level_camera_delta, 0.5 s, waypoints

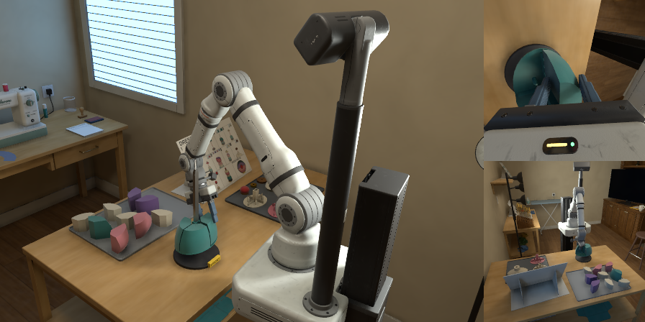R -90 841 1298, 31 89 -35, 80 -44 -41, 50. Base. Camera 977, 2 42 91, 100 -4 0

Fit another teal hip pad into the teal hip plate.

R500504500500499499516 B500500500
